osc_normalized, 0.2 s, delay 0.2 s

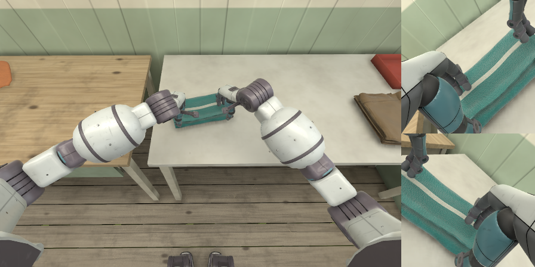R 661 -108 63, 8 3 -100, 94 34 8, 61, tips 21 17 153, 30 99 155, 6 99 154. L 629 90 61, 8 1 -100, -100 3 -8, 63, tips 21 -17 154, 30 -100 155, 6 -99 155. Base. Head 0 58. Camera 132 0 705, 53 0 -85, 0 -100 0

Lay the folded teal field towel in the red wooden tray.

[0.005, -0.004, -0.048, 0.013, -0.025, 0.027, -0.03, 0.000, 0.000, 0.000, 0.000, 0.000, 0.000, 0.000, 0.000, 0.000, -0.016, -0.011, -0.047, -0.003, -0.026, 0.012, -0.05, 0.000, 0.000, 0.000, 0.000, 0.000, 0.000, 0.000, 0.000, 0.000, 0.000, 0.000, 0.000, 0.000, 0.000]
